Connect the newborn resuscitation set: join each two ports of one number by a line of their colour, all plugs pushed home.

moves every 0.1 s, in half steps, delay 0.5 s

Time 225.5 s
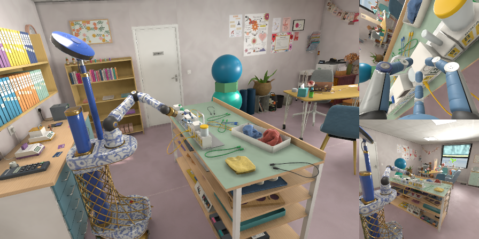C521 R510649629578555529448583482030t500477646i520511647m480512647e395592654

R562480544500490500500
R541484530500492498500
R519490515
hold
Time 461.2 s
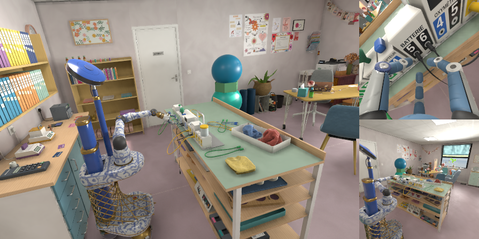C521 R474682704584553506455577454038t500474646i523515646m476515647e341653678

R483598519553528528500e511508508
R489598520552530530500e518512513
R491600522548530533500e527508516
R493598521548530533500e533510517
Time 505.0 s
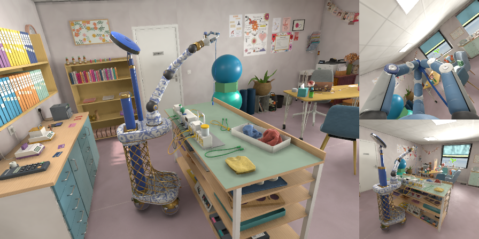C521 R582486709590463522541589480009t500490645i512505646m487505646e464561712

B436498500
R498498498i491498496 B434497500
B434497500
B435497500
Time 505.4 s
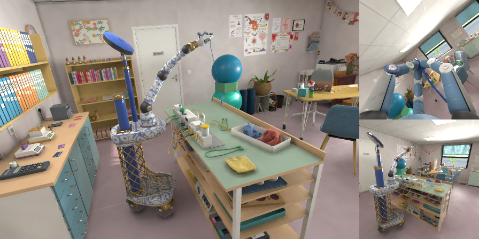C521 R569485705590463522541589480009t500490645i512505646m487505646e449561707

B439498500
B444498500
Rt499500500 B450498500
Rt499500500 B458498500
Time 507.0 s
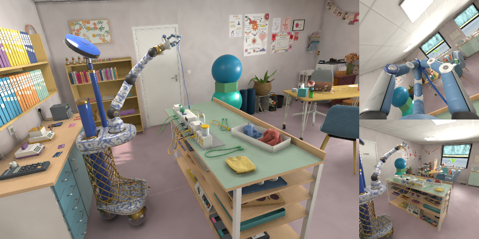C521 R499485684590463522541589480009t500490645i512505646m487505646e381561687

Rt499500500
Rt499500500
R492512511509494505500t499500500
R481532532522484511500t499500500
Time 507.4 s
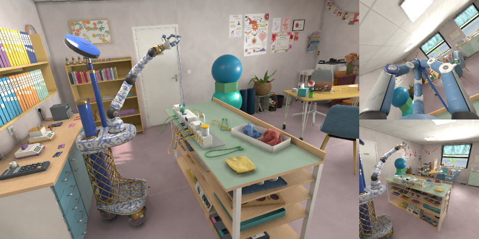C521 R498485683590463522541589480009t500490645i512505646m487505646e381561687

R468552540535476516500t499500500
R460572529545472525500t499500500
R456584517549470528500t499500500
R456590515552468530500t499500500
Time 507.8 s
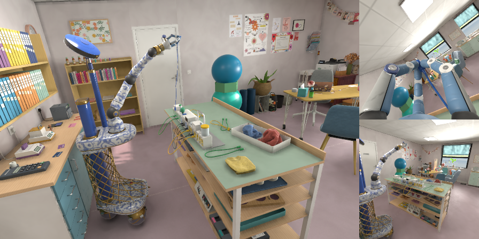C521 R498485683590463522541589480009t500490645i512505646m487505646e381561687

R459596519550468532500t499500500
R461602521546468535500t499500500
R461606523542470536500t499500500
R461608525538472534500t499500500
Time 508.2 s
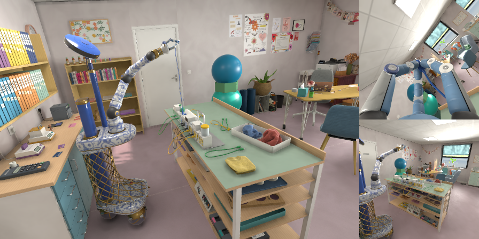C521 R492497691590467528531595509009t500490645i512505646m487505646e367557695

R460610529534474533500t499500500
R458610529530476532500t499500500m510498496
R458610529523480529500t499500500
R459608531515484528500t499500500m510498495
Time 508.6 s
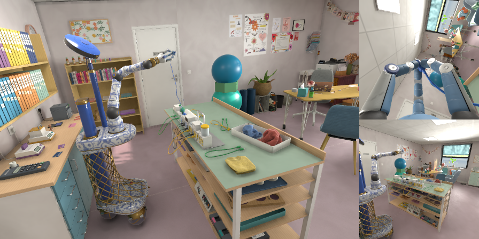C521 R482518696589475539504587549009t500490645i512505646m487505646e350552694

R462608531509488527500t499500500m509498496
R471608523502490524500t499500500e491498497
R488608512496494523500t499500500e509496490
R501608506491496522500t499500500
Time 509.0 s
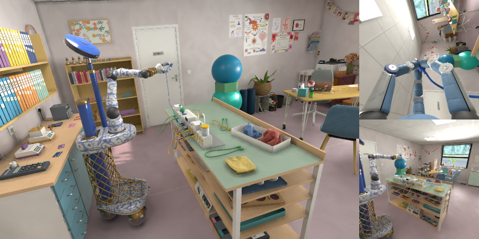C521 R474540702586482549477571567009t500490645i512505646m487505646e340550692

R507608505483498517500t499500500
R509608507476500514500t499500500
R511608506472500513500t499500500
R513608508469502511500t499500500
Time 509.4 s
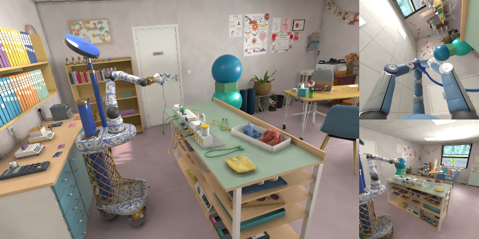C521 R465565709583493556457556571009t500490645i513504646m487505645e335550693

R515608508467502508500t499500500
R514608510464500506500t499500500e535548567
R514606510464500506500t499500500e533556567
R514606510464498506500t499500500e533560564
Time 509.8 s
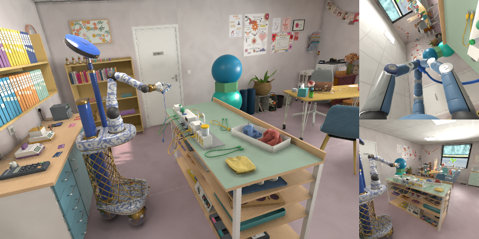C521 R464592711581511557447556563009t500490645i513504646m487505645e341551694

R514608510466496506500t499500500e536566559
R514608510470494505500t499500500e537568555
R514606512472492505500t499500500i491499496e538570548
R514606512474490504500t499500500e537574542
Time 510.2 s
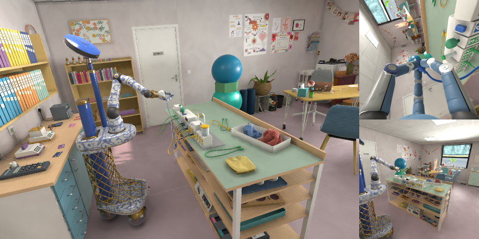C521 R467617712580530552444567549009t500490645i513504646m487505645e350559706

R512608510476490504500
R512608510480490503500
R512606510484492503500
R511606508487492504500
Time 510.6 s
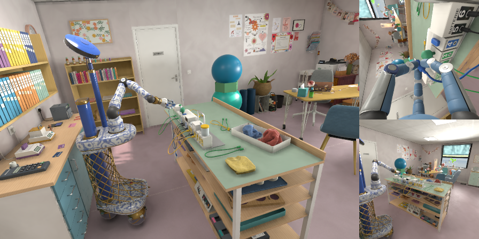C521 R470641714577545545440574529009t500490645i513505646m487505645e358573719

R509590507490494504500e527572516
R507566503494496501500
R502538502i490499496
R502512500
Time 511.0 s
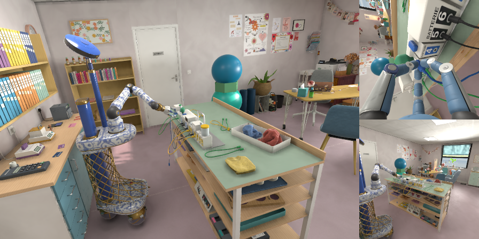C521 R473665716572554542436576511009t500490645i513505646m487505645e367590727

hold
hold
hold
hold
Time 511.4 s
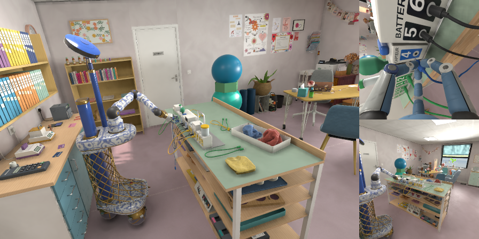C521 R475685717569559541434575503009t500490645i513505646m487505645e373606731

Rm508497496
hold
Rm509497496
Rm509498496
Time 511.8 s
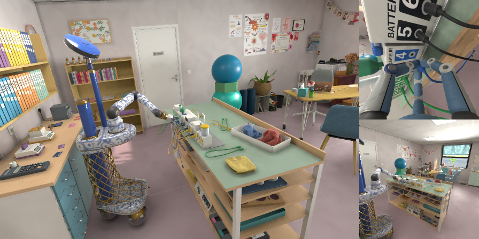C521 R475687717569559541434576502009t500490645i513505646m487505645e373607731

hold
hold
Rt499500500
Rt499500500
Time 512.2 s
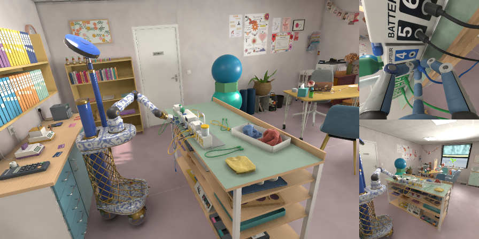C521 R475687717569559541434575502009t500490645i512505646m487504645e373607731

Rt499500500
Rt499500500
Rt499500500
Rt499500500
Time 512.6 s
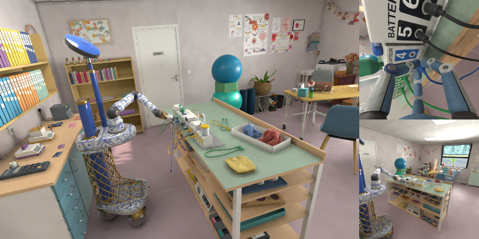C521 R475687717569559541434575502009t500490645i512505646m487504645e373607731

hold
Rm509499496
hold
hold
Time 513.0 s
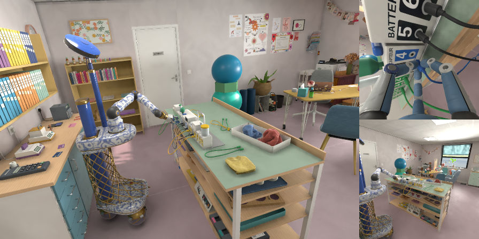C521 R475687717569559541434575502009t500490645i512505646m487504645e373607731

R509500503499500504500t499502499i489497494m510498495
R519500503499502506500t499505498i485495492m513496493
R519500503t499505498
R515500504t499504498m514496493
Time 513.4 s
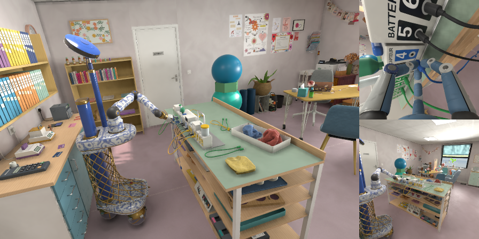C521 R475687717569559541434575502009t500490645i512505646m487504645e373607731

R511498502498500500500t499503498i485495492
R509498503496500499500t499503498
R507498505485500494500t499503498
R508498509472500490500t499503499
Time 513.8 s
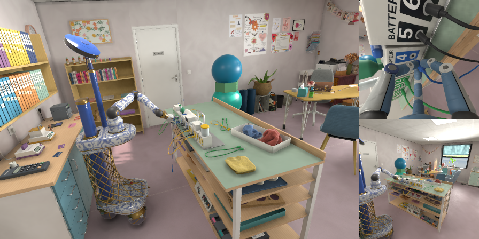C521 R477687718568561541433574503008t500490645i512505645m487504645e375606730

R510498509467500487500t499502499
R510498509469500485500t499502499i485495492
R507500507480500489500t499502499
Rt499502499
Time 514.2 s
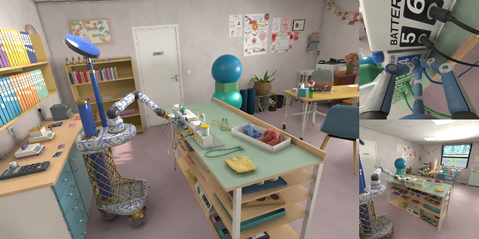C521 R480687718568562540433574502007t500491644i512504645m487504645e376606729

Rt499502499
Rt499502499
Rt499502499
Rt499501499
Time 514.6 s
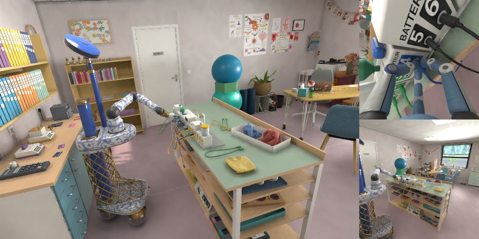C521 R481687719573563526438577484007t500492644i512505645m487505645e368610734

Rt499501499m514496493
Rt499501500
Rt499501500
Rt499502500
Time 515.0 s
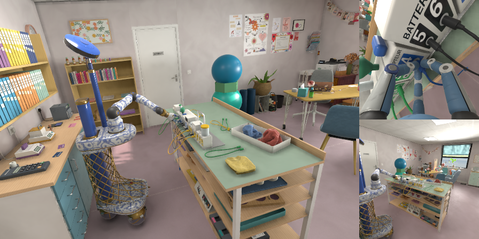C521 R481687719574563524440578482007t500492644i511505645m487505645e367611734

Rt499502499
Rt499501500i488495494m511497495
R504500501i495498498m504499498
R502500500501502496500t500499500i501500500m499500500
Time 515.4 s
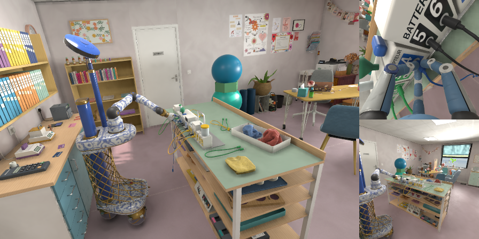C521 R481687719574563524440578482007t500492643i511505645m487505645e367611734

R500502500503502491500t500498500
R498504500504500489500t500497500i501501500m499500500
R496506499506500487500t500497500i502501500m499501500
R494508499505502483500t500494501i504503500m496503500
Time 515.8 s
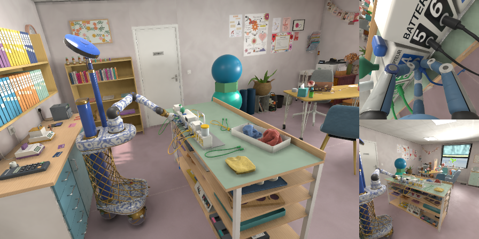C521 R481687719574563524440578482007t500492644i511505645m487505645e367611734

R491510497505502483500t500492501i504503500m496504500
R491508497504500485500t500493502i503503501m498503501
R495504497503500491500t500495502m500502501
Rt500497501
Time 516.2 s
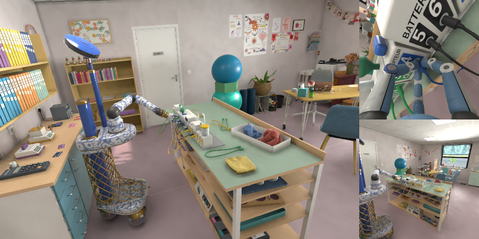C521 R481687719577559524444581484011t500490644i513506646m485506646e365615736

Ri501501500m500501500
hold
hold
hold
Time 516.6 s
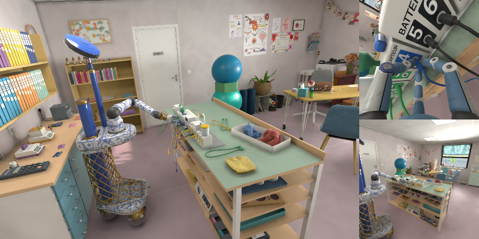C521 R480688718584548525453588487023t500482645i517509646m481509646e360626738

hold
hold
R500500500
hold
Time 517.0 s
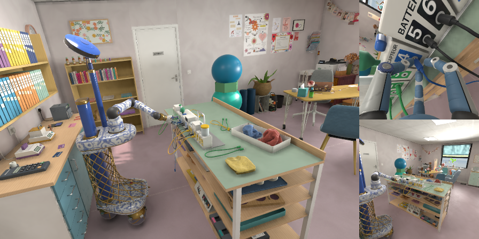C521 R479688718584547525455588487026t500479646i518510647m482510646e359627738

R500500500500500498500
R500502502501502494500
R500504502504504489500
R500504500504504489500
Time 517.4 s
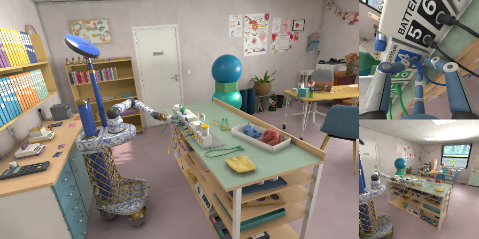C521 R479688718584547525455588487026t500479646i518510646m481510646e359627738

R500504500504504489500
hold
hold
hold
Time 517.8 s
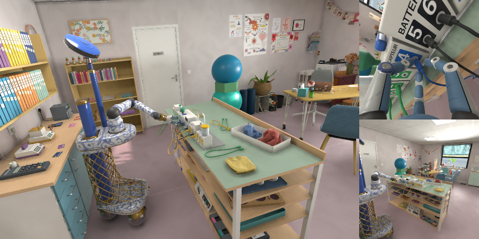C521 R480689718586545525456589488026t500479646i518511646m481510646e358629738

Rt500504500i496498500m504498500
hold
Rt500504500i496498500m504498500
Rt500504500i496497500m504498500
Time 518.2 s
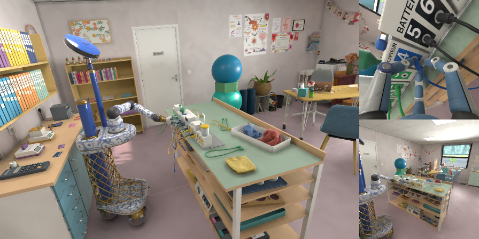C521 R480689718589539523462592491026t500479646i518511646m481511646e356635739

Rt500502500i496497500m504498500
Rt500499500i496497500m504498500
Rt500501500i499500500m501500500
Rt500511495i488494493m511493493
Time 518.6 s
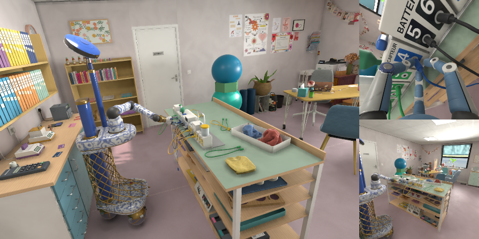C521 R480689718589538523463592491021t500482646i516509647m484509646e356635739

Rt500521489i476487483m523487483
Rt500527483i468482473m531482474
Rt500525484i470483474
hold
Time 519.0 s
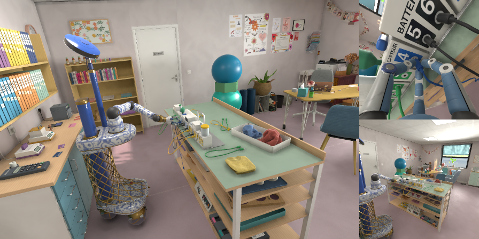C521 R480689718589538523463592491015t500483647i513507647m487507647e356635739

Ri471483475
R498500500500500500500t500524485
R498500500499500504500
R498498498496498513500
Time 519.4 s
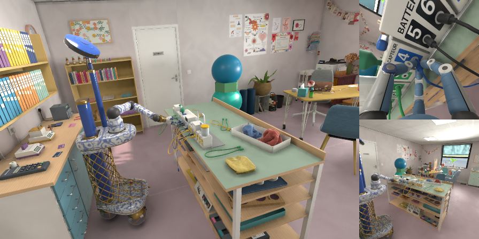C521 R480689718589538523463592491009t500487645i510506646m489506645e356635739

R500496498493496519500
R502494500493496521500
R502494500495496517500
R502498500496498511500
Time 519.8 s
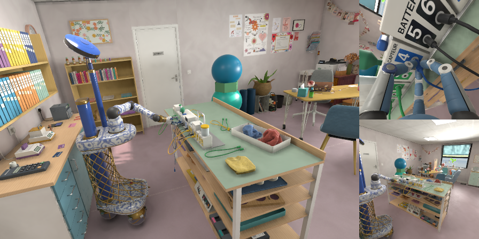C521 R480689718589538524463592491009t500487645i510505645m489506645e355635739

hold
hold
hold
hold
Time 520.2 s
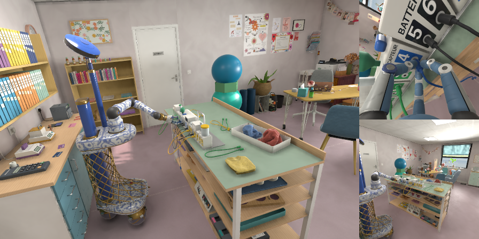C521 R480688718584549524453587488009t500487645i510505645m489506645e360625738

hold
hold
hold
hold
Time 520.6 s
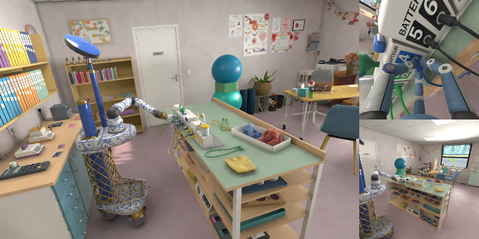C521 R480688718581553524449585486009t500487645i510505645m489506645e362621737

hold
hold
R505502503474498490500
R507502505450498482500
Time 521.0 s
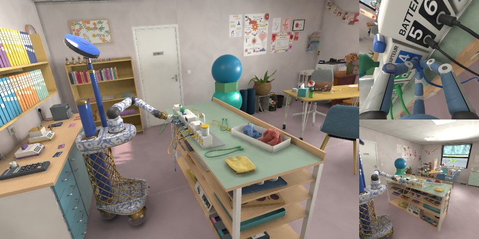C521 R480688718581553524449585486009t500487645i510505645m489506645e362621737

R508502509450500482500
R511504508467500487500
R513502504511500502500
R512504498552500518500
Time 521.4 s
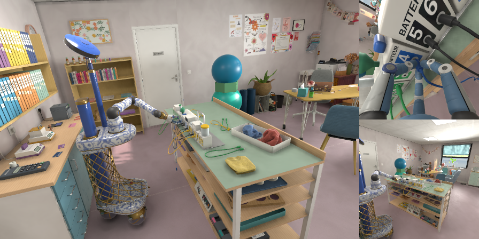C521 R480688718581553524449585486009t500487645i510505645m489506645e362621737

R513502496571498525500
R514502498573498526500e594444466
R514502500563498524500t500522487i470484476
R514502502541500517500
